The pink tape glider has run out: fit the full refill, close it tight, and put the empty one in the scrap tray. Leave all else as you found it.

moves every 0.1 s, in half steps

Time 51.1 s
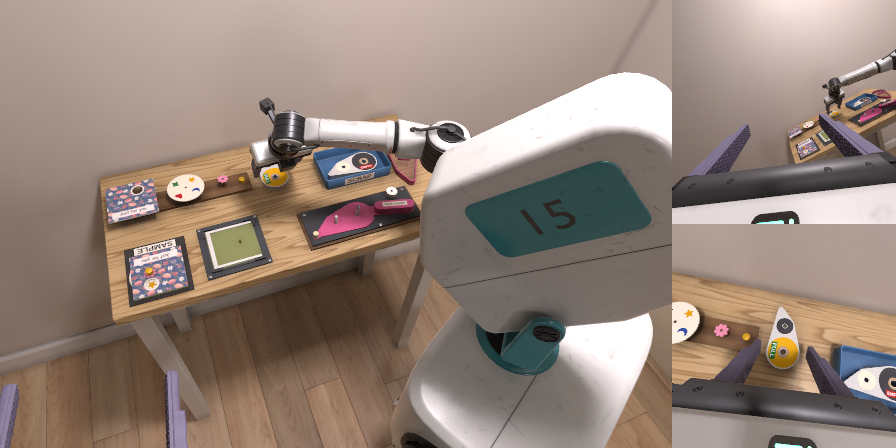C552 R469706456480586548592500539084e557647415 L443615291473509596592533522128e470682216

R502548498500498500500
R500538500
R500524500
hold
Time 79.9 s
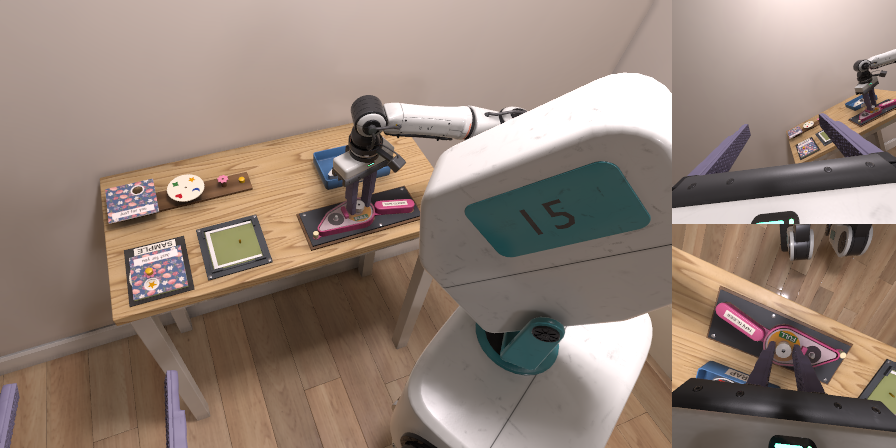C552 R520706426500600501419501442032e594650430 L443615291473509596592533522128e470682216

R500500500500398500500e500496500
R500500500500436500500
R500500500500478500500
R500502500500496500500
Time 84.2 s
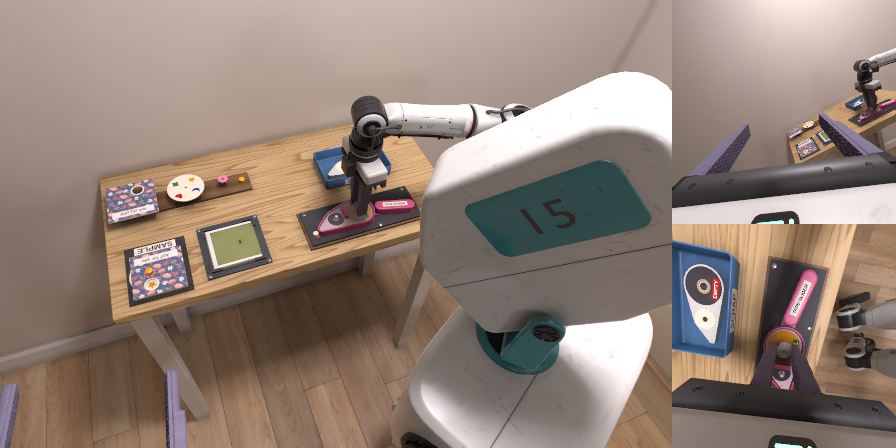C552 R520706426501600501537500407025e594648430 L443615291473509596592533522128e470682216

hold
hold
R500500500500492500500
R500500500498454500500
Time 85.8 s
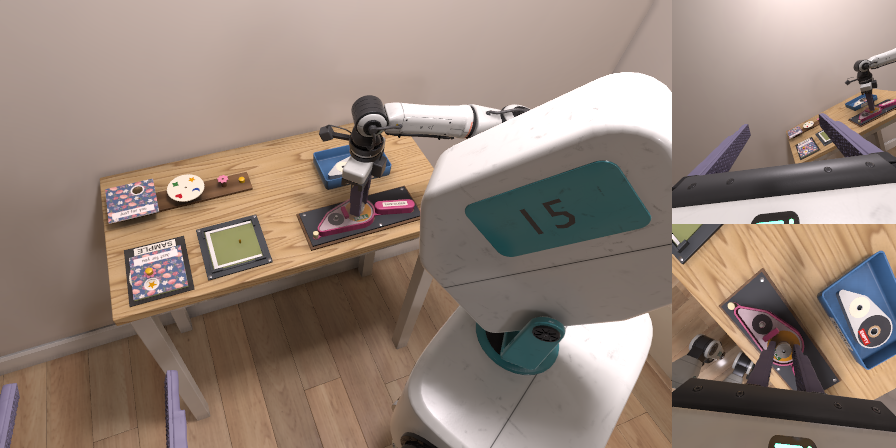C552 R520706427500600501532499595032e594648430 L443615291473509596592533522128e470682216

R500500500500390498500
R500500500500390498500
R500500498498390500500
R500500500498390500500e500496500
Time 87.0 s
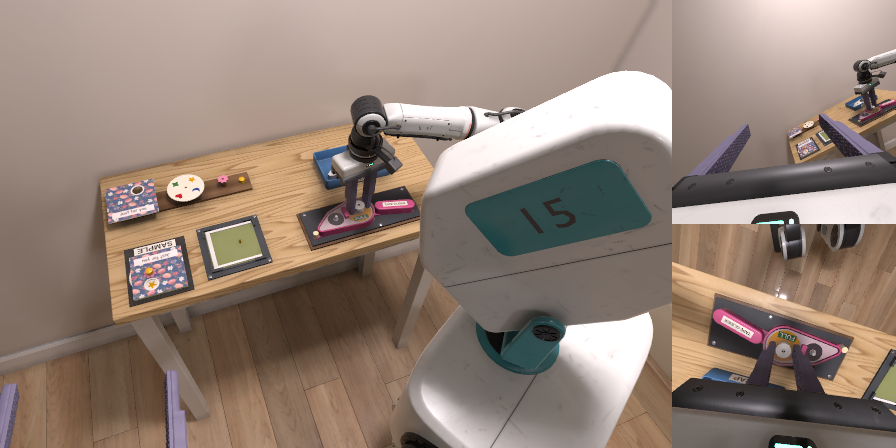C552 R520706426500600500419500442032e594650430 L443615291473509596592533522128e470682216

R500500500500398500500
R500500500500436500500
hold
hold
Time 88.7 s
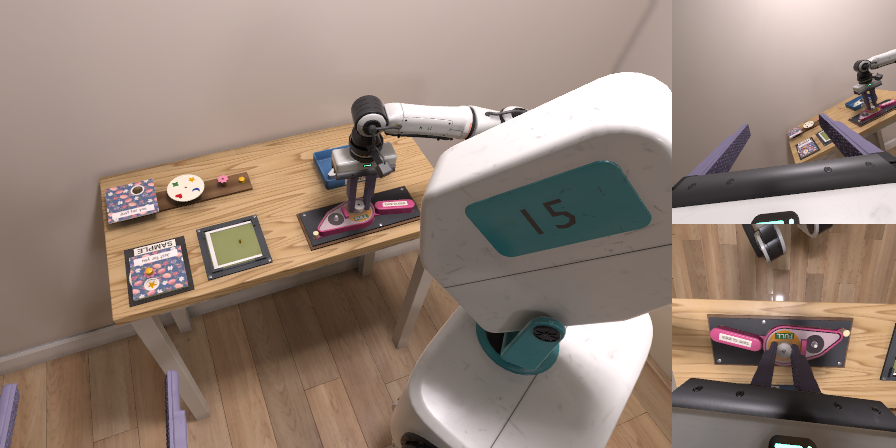C552 R520706427500600500401500487025e594649430 L443615291473509596592533522128e470682216

R500502500500608500500
R500502500502608500500
R498502500502608500500e502492500
R498502500500608500500
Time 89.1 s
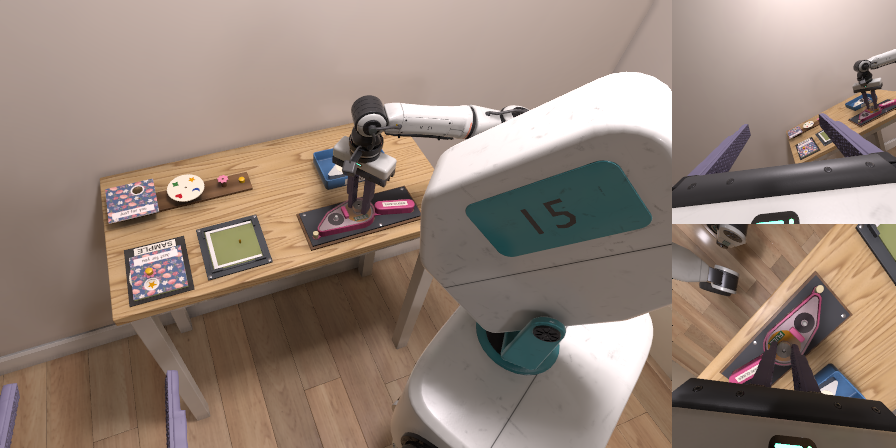C552 R521706427501600500423500563025e594649430 L443614291473509596592533522128e470682216

R498500500500608500500
R498500500502606500500
R498500500502606500500
R498500500502608502500
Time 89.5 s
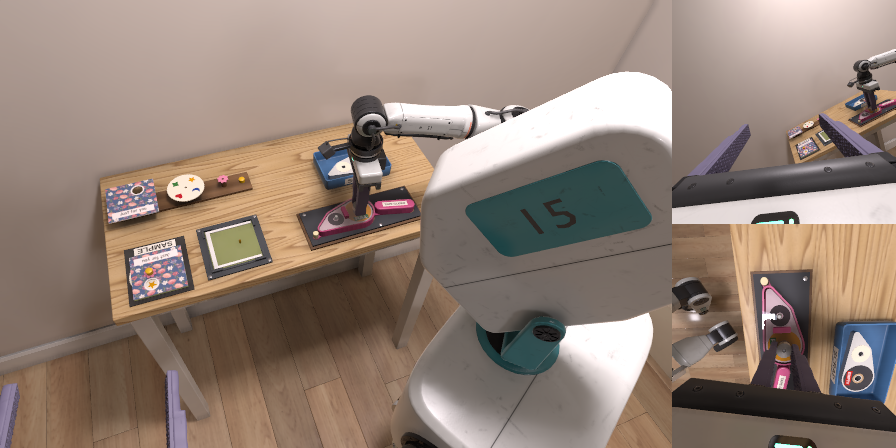C552 R521706426501600500493500600025e594649430 L443615291473509596592533522128e470682216

R498500500502608502500
R498500500502608502500
R498500500502608502500
R498500500502608500500e502492500
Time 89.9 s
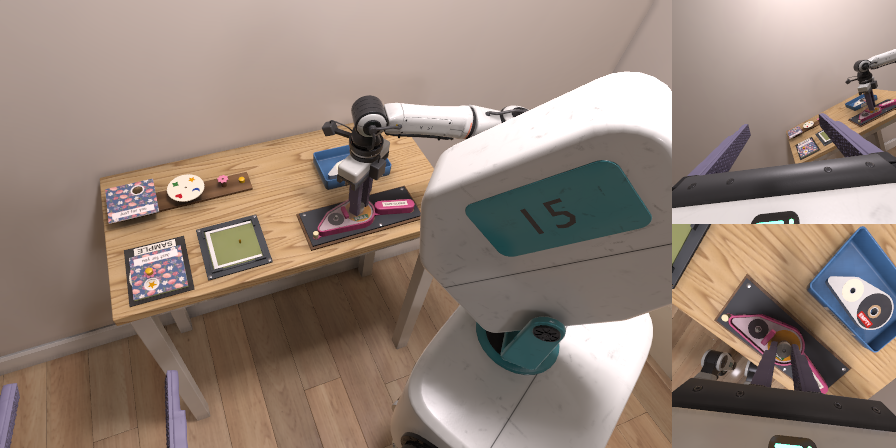C552 R521706426501600500560500580025e594649430 L443615291473509596592533522128e470682216

R498500502502608500500
R498500502502608500500
R498500502502608500500
R498500502502606500500
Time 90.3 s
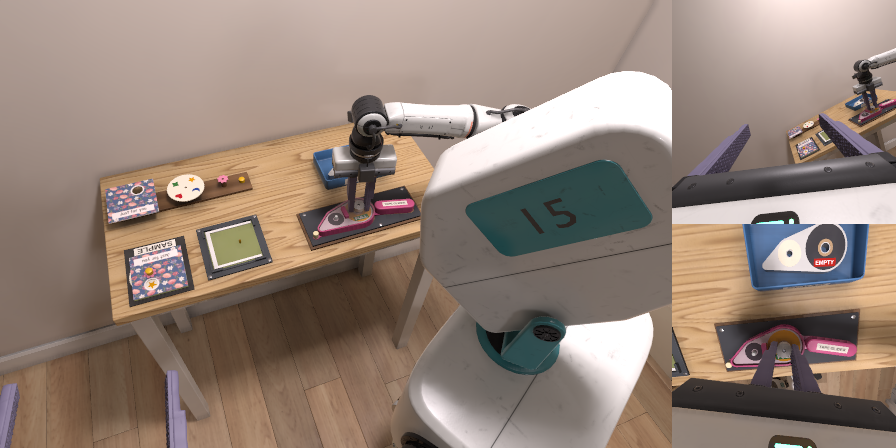C552 R520706426500600500600500501025e595648430 L443615291473509596592533522128e470682216

R500500502502606500500
R500500502502608500500
R500500502502608498500
R500500502502608498500e494492499
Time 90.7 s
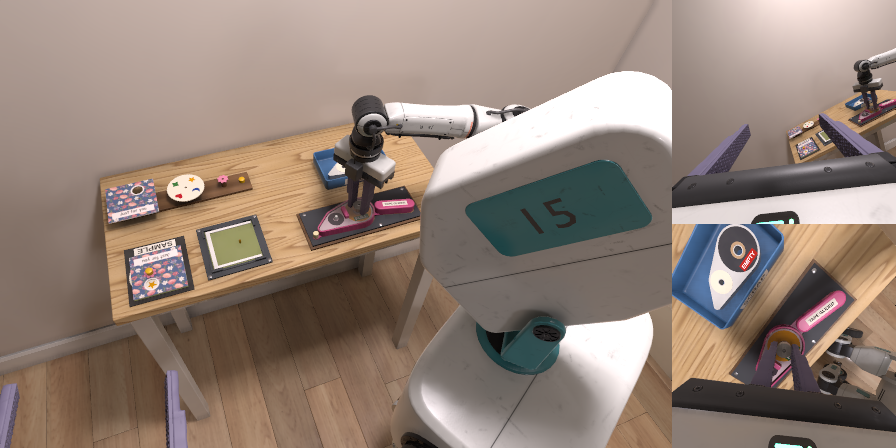C552 R520706426500600500569500428025e595648431 L443615291473509596592533522128e470682216

R500500500502600498510
R500500500502562500507
R500500500500522500500
hold
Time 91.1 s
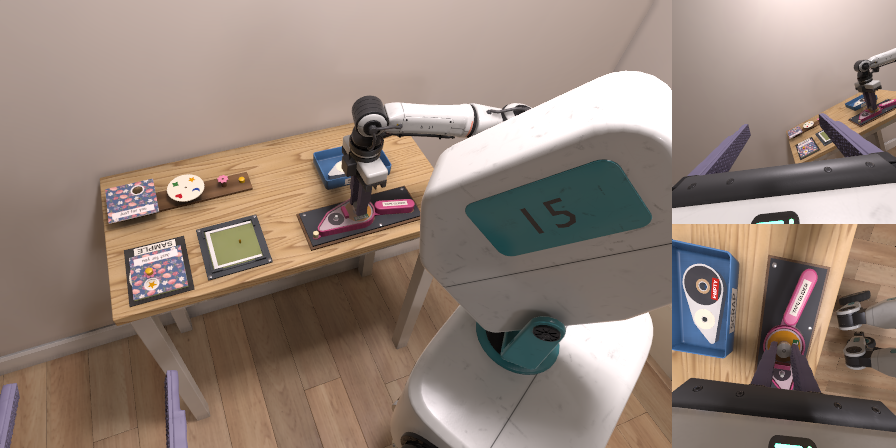C552 R520706427500600500537500407028e595647430 L443615291473509596592533522128e470682216

hold
hold
R500500500502492500500
R500500500500454500500
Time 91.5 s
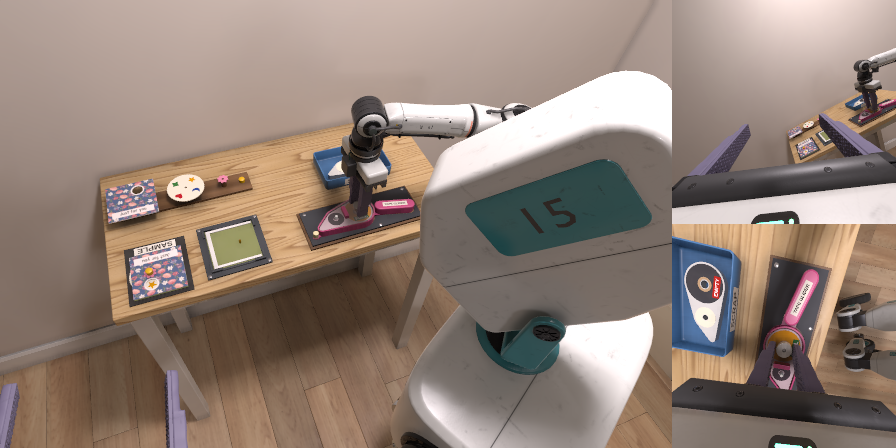C552 R520706426500600501544501410032e595647430 L443615291473509596592533522128e470682216

R500500500500412498500
R502500500500394498500
R500500500500390500500
R500500502500390500500
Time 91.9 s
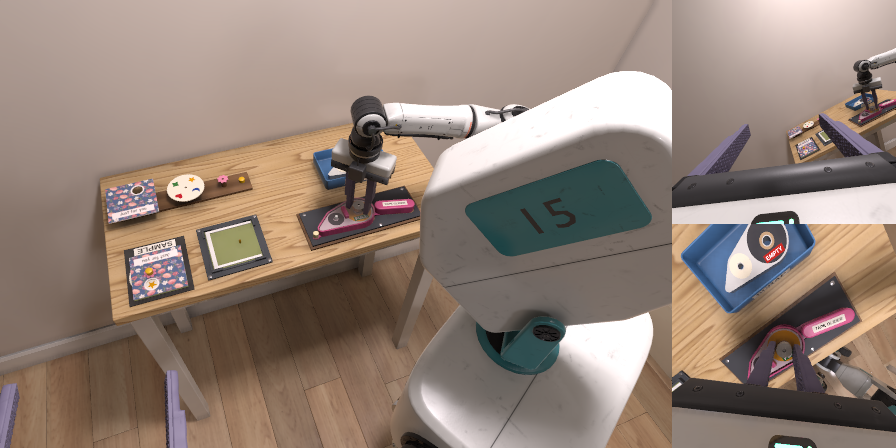C552 R520706426501600500595500468032e594648430 L443615291473509596592533522128e470682216

R500500500500390500500
R500500500500390500500e500498500
R500500500500390500500
R500500500498390500500
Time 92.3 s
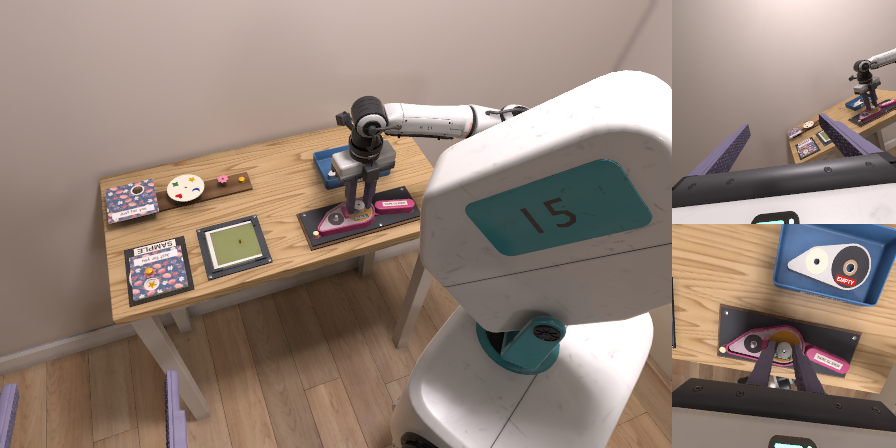C552 R520706426500600501587499549032e594648430 L443615291473509596592533522128e470682216

R500500500498390500500
R500500500500390500500
R500502500500388500500e502494500
R500502500500388500500
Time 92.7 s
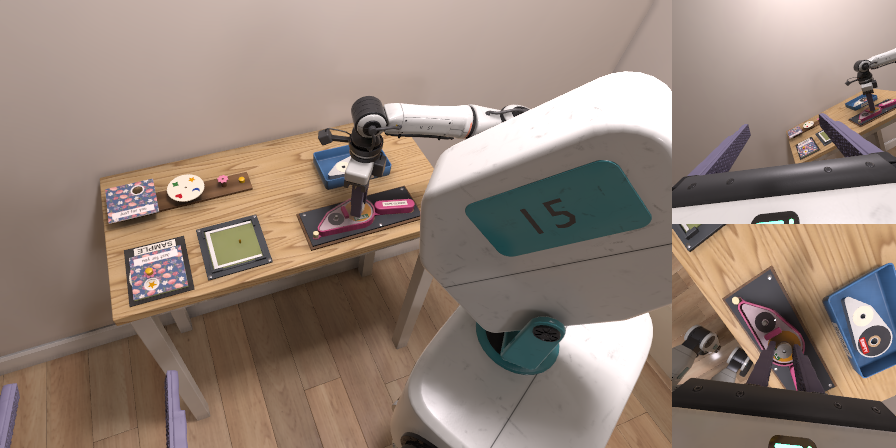C552 R520706426500600500531500595032e594648430 L443615291473509596592533522128e470682216

R500498500500390500500
R500498500500390498500
R500500500500390500500
R500500500500390500500
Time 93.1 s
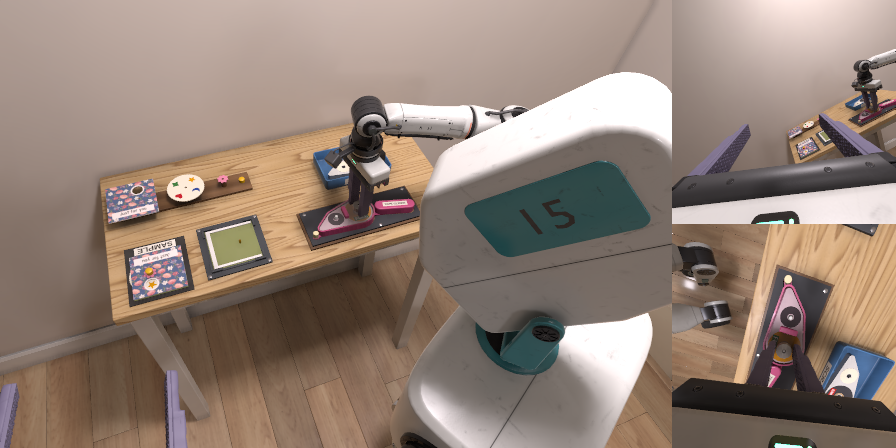C552 R520706427500600501442500581032e594649430 L443615291473509596592533522128e470682216

R500500500500390500500
R500502498500390498500
R500502500500390498500
R500500500500390500500
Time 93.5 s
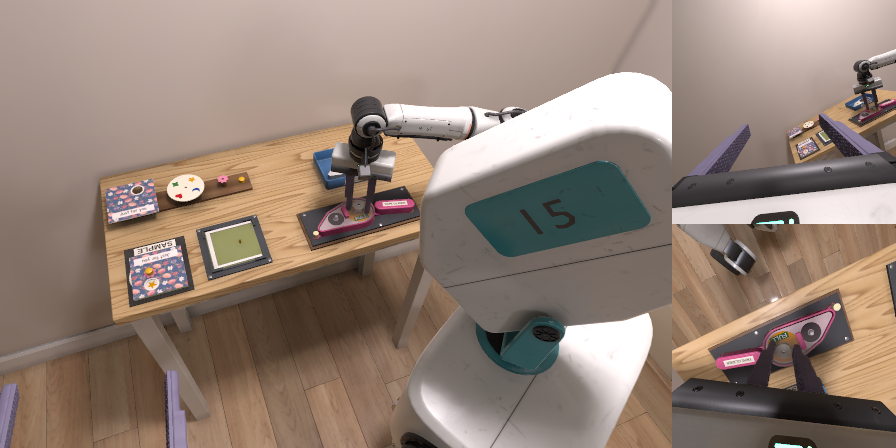C552 R520706426500600501401500511032e594650430 L443615291473509596592533522128e470682216

R500500500498390500500e500496500
R500500500500390498500
R500498500500390500500
R500500500500390500500
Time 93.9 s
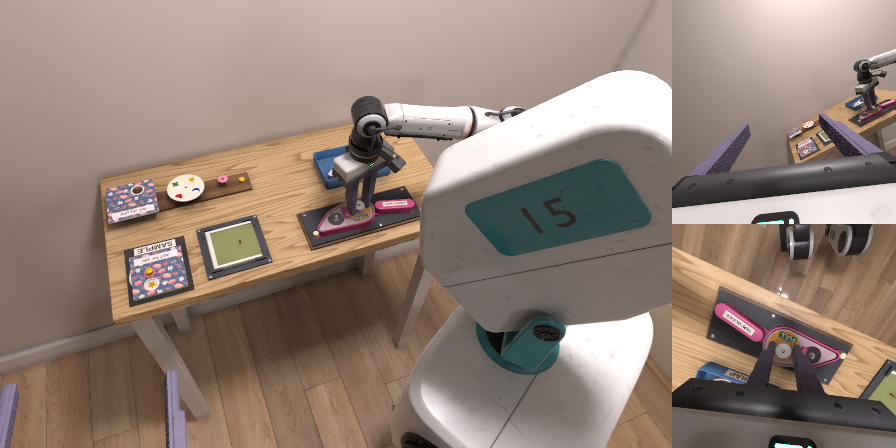C552 R520706426500600500425500434032e594649430 L443615291473509596592533522128e470682216

R500500502500398500500
R500500500500436500500
R500500500500478500500
hold
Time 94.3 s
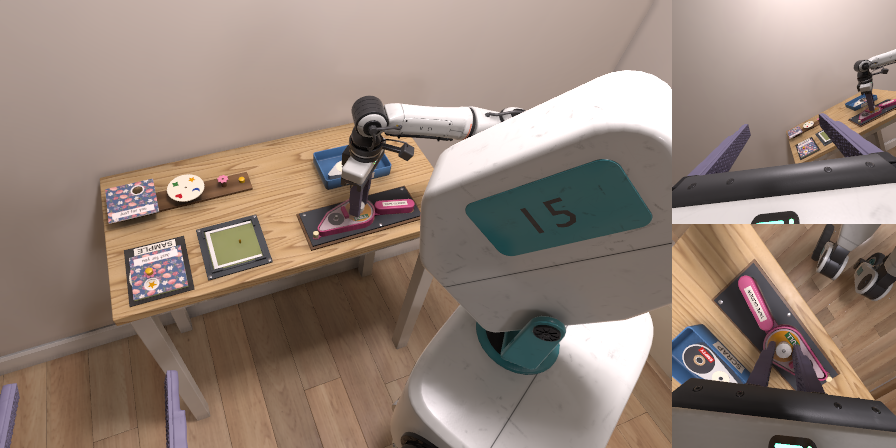C552 R520706427500600500456500410032e594650431 L443615291473509596592533522128e470682216

R500500500500500500468
hold
hold
hold
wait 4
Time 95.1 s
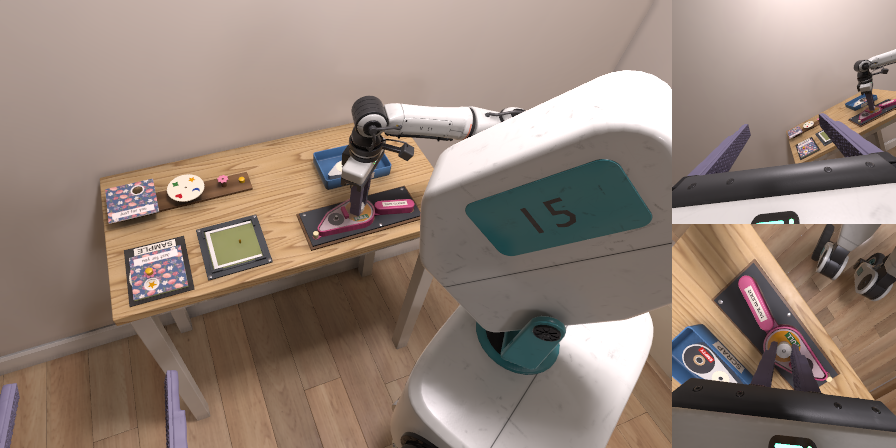C552 R520706426500600500456500410025e594650431 L443615291473509596592533522128e470682216

R500500500500516500500
R500502500500536500500
R500502500500566500500
R500502500500592500500e502492500
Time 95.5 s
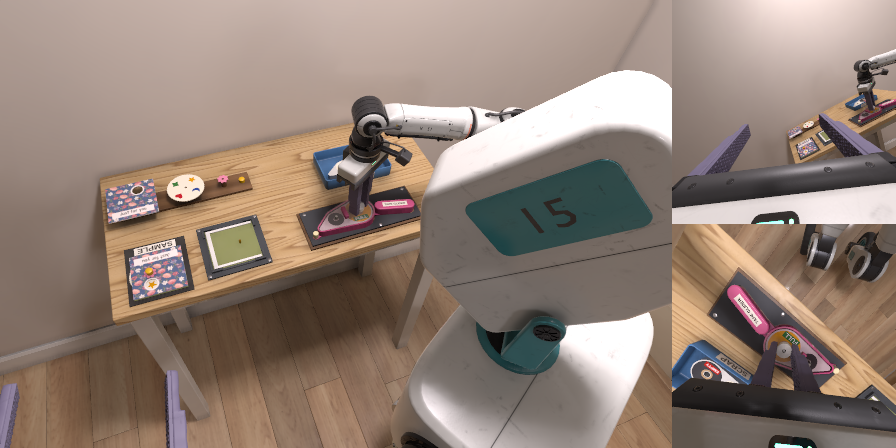C552 R520706426500600500433500426025e594650431 L443615291473509596592533522128e470682216

R500502500500604500500
R500502500500608500500
R500502500500608500500
R500502500500608500500
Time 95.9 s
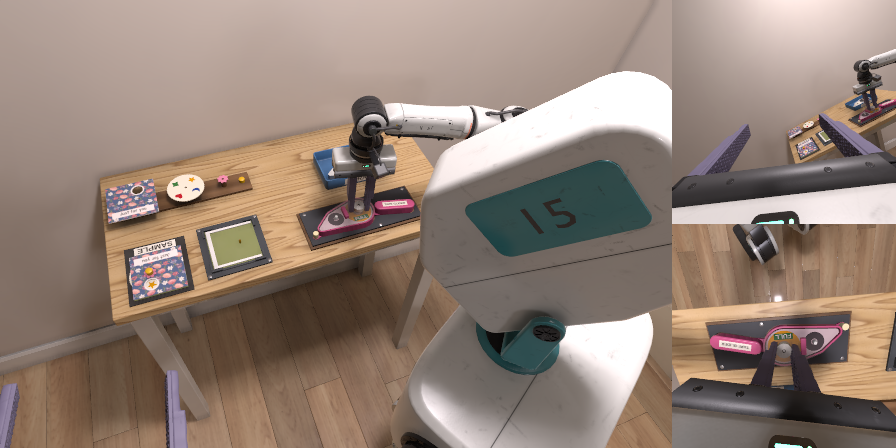C552 R520706427500600500400500497025e594649431 L443615291473509596592533522128e470682216

R500502500500608500500
R500502500500608500500
R500502500500608500500
R500502500502606500500
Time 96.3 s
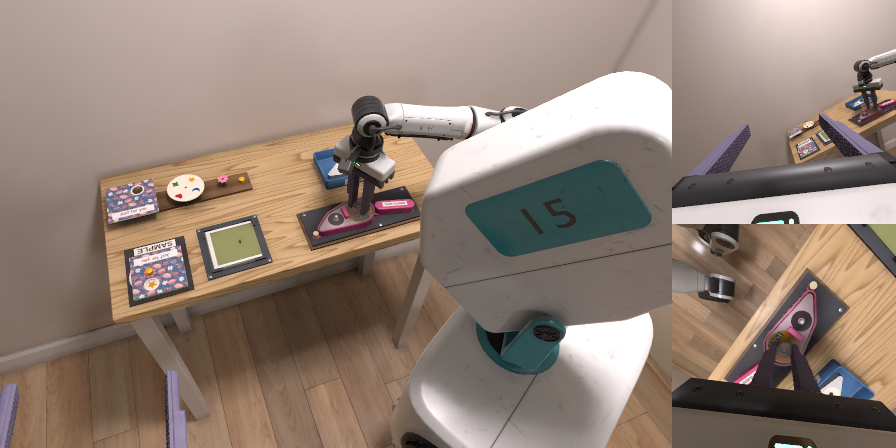C552 R520706426500600500430500571025e594649431 L443615291473509596592533522128e470682216

R498500500502606500500
R498500500500608500500e502492500
R500502500500608500500
R500500500502608500500
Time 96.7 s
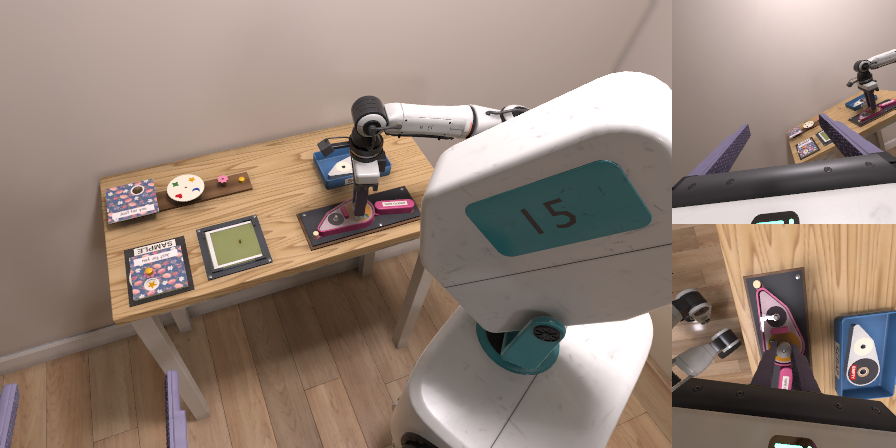C552 R520706426500600500503500600025e595648430 L443615291473509596592533522128e470682216

R498500500502608500500
R498500500502608500500
R498500500502608500500
R500500500502608500500
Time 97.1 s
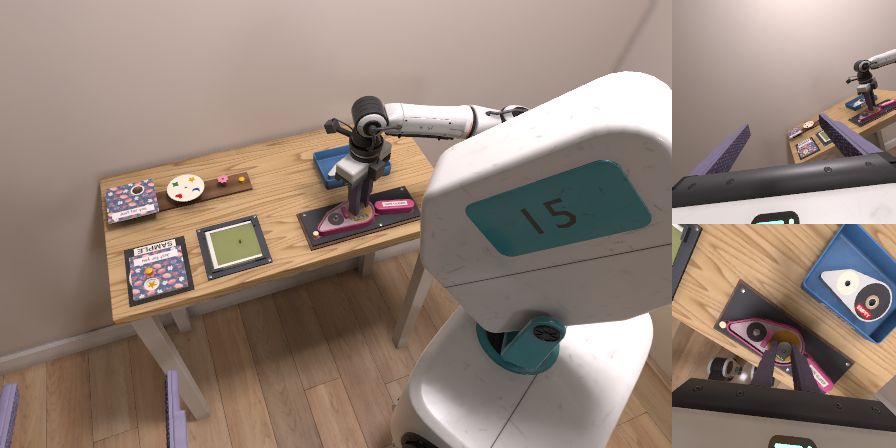C552 R520706426500600500568500573025e594649430 L443615291473509596592533522128e470682216

R500500500502606500500
R500500502502606500500
R500500502500608500500e500494500
R500500502500608498500
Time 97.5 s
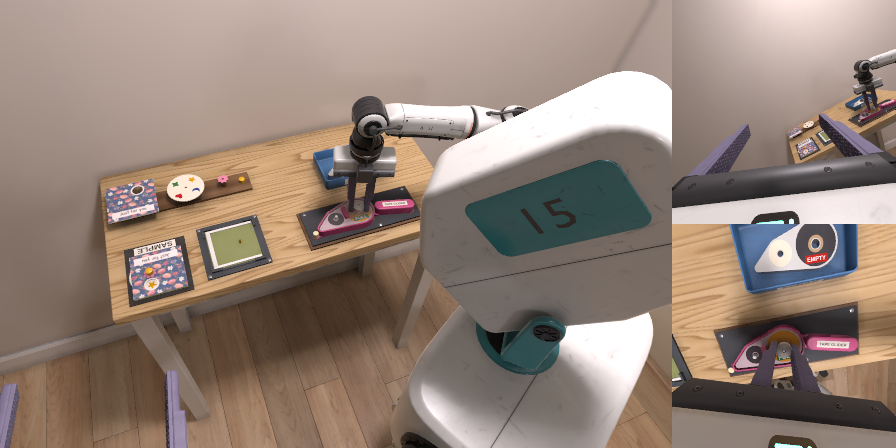C552 R520706426500600500600500491025e595648431 L443614291473509596592533522128e470682216

R498500500502608500500
R498500500502610500500
R498500502500612500500
R498500502500604500500e502496500
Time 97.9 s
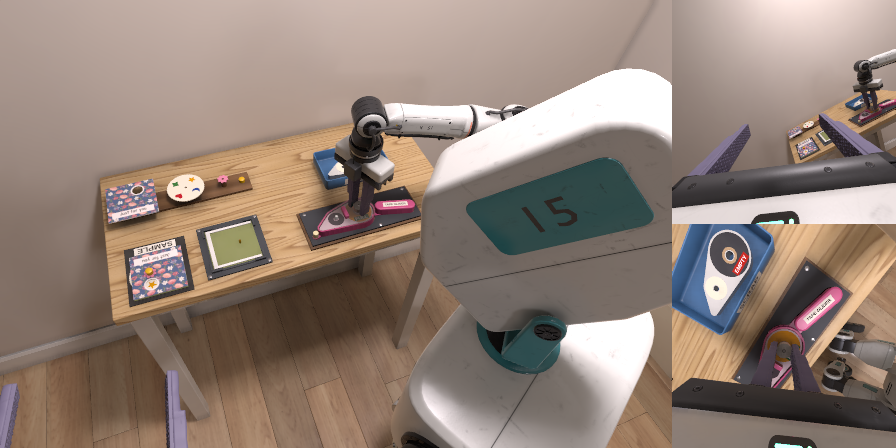C552 R520706426501600500563500423025e594648431 L443615291473509596592533522128e470682216

R498500500502568500500
hold
R498500502500508500500
hold
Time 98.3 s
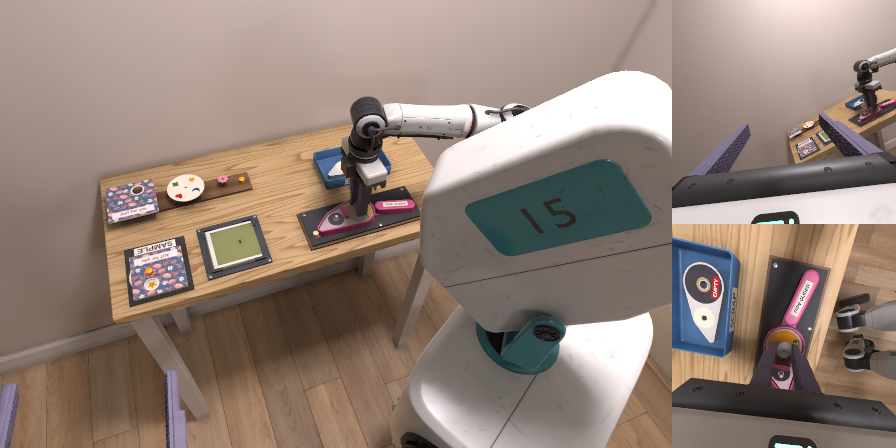C552 R520706426501600501539500408027e594648430 L443615291473509596592533522128e470682216

R500500502500504502510
R500500502500504502506
hold
hold
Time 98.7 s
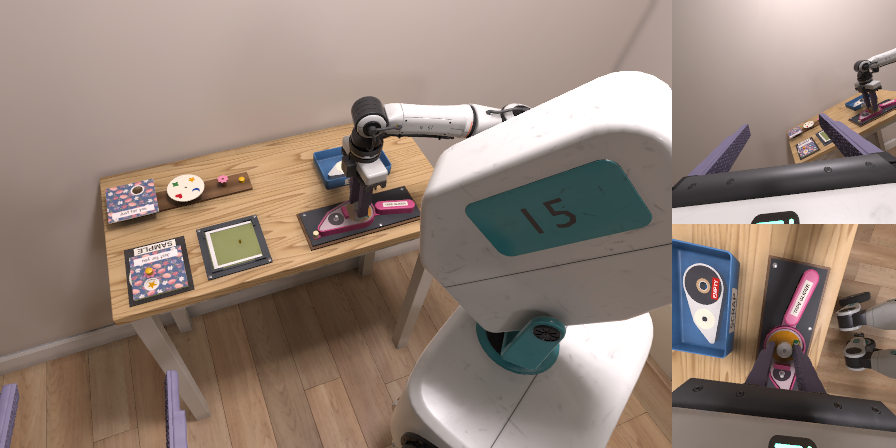C552 R520706427500600501538500407037e595648430 L443615291473509596592533522128e470682216

R500498500
R500480498
R500462498
R500446498502496502500
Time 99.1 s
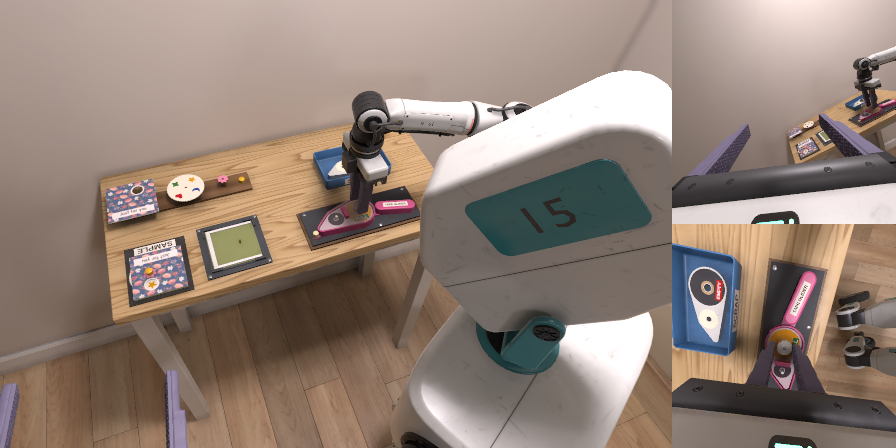C552 R520703427500600501537501407033e594646430 L443615291473509596592533522128e470682216

R502440500507492505500
R502448498514484510500
R504460497518478513500
R504464497519476515500
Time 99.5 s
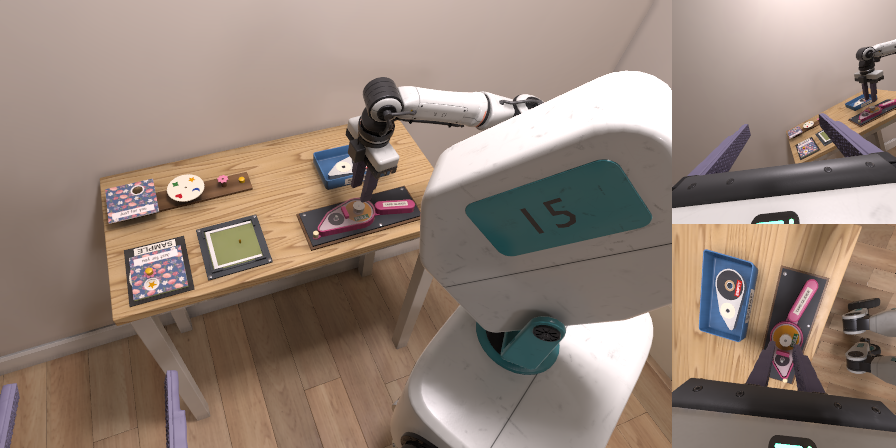C552 R521691426492599510547512413033e598642430 L443615291473509596592533522128e470682216

R504466497521478515500
R502468498521478515500
R502468498519478515500
R502474498514482512500
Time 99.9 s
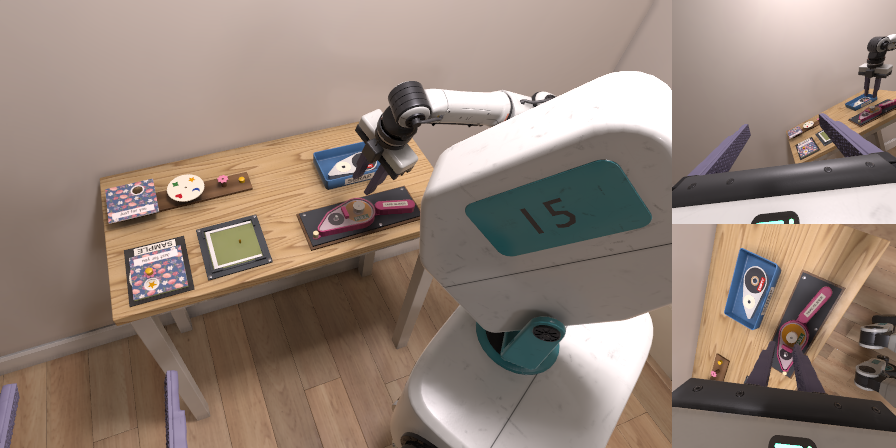C552 R521683426478595522558531425033e605640430 L443615291473509596592533522128e470682216

R502480498511486508500
R500490498507492505500
hold
R500500500
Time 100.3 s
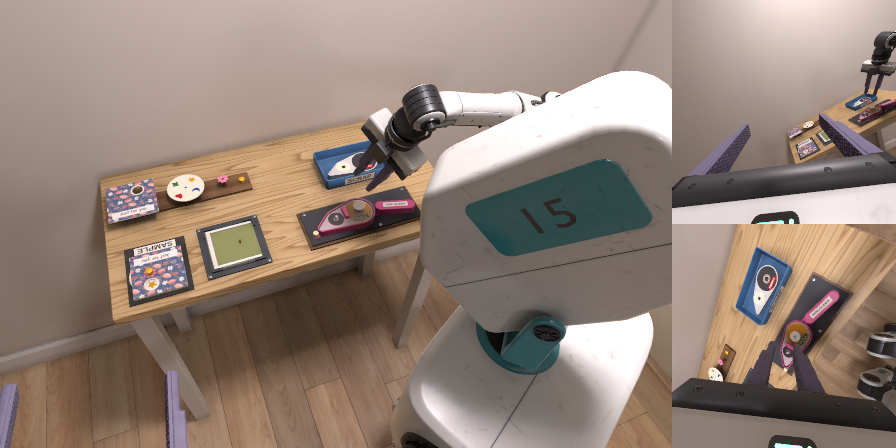C552 R521681425472593526562538431033e608640430 L443615291473509596592533522128e470682216

hold
hold
hold
hold
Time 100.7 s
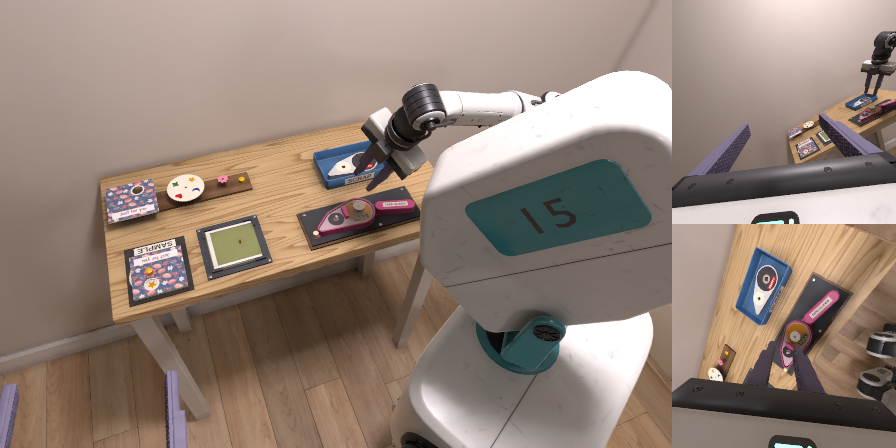C552 R521681425472593526562538431033e608640430 L443615291473509596592533522128e470682216

hold
hold
hold
hold
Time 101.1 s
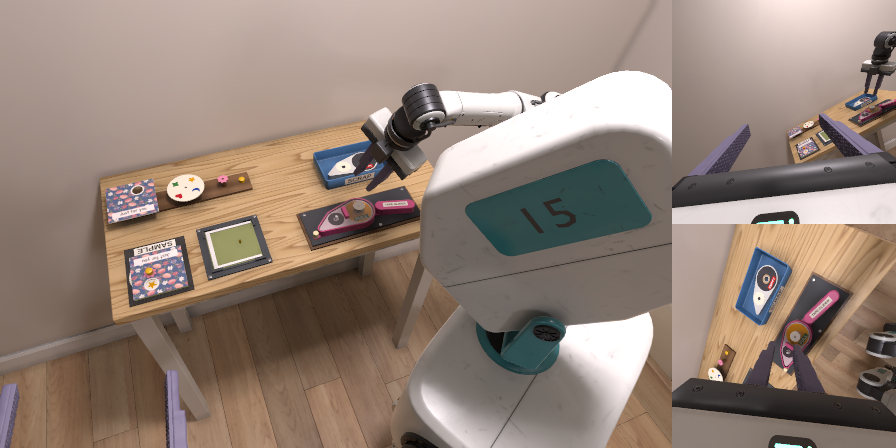C552 R521681425472593526562537431033e608640430 L443615291473509596592533522128e470682216

done
